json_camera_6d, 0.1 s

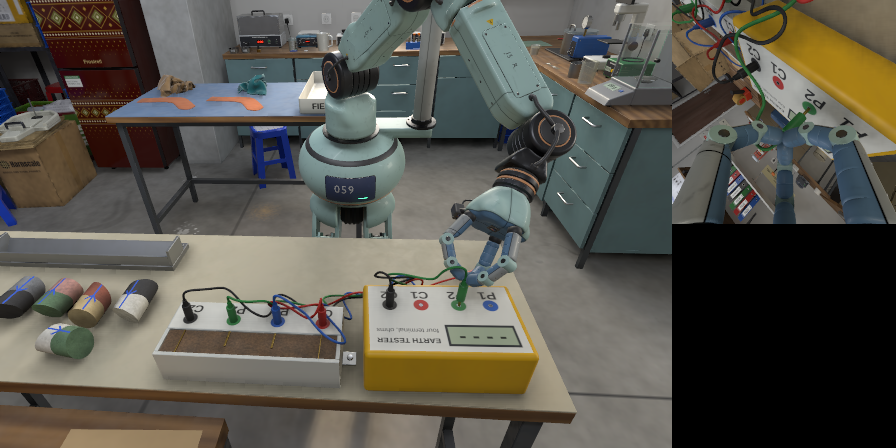R 184 83 553, -51 84 -16, 86 50 -10, 1, tips 0 -9 134, 6 3 131, -8 6 134. Base. Camera 516, -3 -83 -56
{"arm": {"position": [0.184, 0.083, 0.553], "rotation": [0.004, 0.194, 0.981, 0.857, 0.504, -0.103], "gripper": 0.001, "thumb": [0.000, -0.009, 0.134], "index": [0.006, 0.003, 0.131], "middle": [-0.008, 0.006, 0.134]}, "base": [0.000, 0.000, 0.000]}

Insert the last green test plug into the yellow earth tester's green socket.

{"arm": {"position": [0.185, 0.084, 0.555], "rotation": [0.004, 0.193, 0.981, 0.858, 0.503, -0.103], "gripper": 0.000, "thumb": [0.000, -0.005, 0.131], "index": [0.004, 0.002, 0.130], "middle": [-0.002, 0.001, 0.130]}, "base": [0.000, 0.000, 0.000]}
